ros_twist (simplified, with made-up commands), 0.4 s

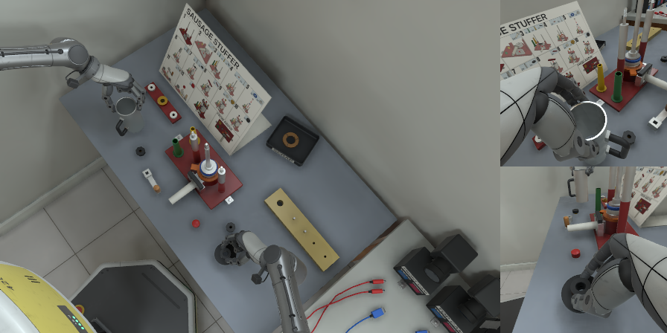R 437 -138 57, -53 31 -79, 50 87 0, 12, tips 15 32 134, 16 74 135, 7 47 70, -11 45 62. L 557 382 159, -24 -34 -91, -82 57 0, 57, tips 12 -13 134, 26 -85 135, 7 -86 135, -11 -45 62. Base. Camera 324 -217 1340, 27 15 -95, 65 -76 7

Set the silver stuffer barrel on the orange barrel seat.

right_twist: {linear: {x: 0.001, y: 0.000, z: 0.000}, angular: {x: 0.00, y: 0.00, z: 0.00}}
right_gripper: {position: 0.000}
right_thumb: {thumb_x: 0.003, thumb_y: 0.019, thumb_z: -0.008}
right_index: {index_x: 0.003, index_y: -0.021, index_z: -0.008}
right_middle: {middle_x: 0.000, middle_y: 0.003, middle_z: -0.002}
right_ring: {ring_x: -0.003, ring_y: 0.003, ring_z: -0.003}
left_twist: {linear: {x: 0.002, y: -0.007, z: 0.015}, angular: {x: 0.00, y: 0.00, z: -0.02}}
left_gripper: {position: 0.042}
left_thumb: {thumb_x: 0.000, thumb_y: 0.000, thumb_z: 0.000}
left_index: {index_x: 0.000, index_y: 0.000, index_z: 0.000}
left_middle: {middle_x: 0.000, middle_y: 0.000, middle_z: 0.000}
left_ring: {ring_x: 0.000, ring_y: -0.005, ring_z: -0.002}
cmd_vel: {linear: {x: 0.000, y: 0.000}, angular: {z: 0.000}}
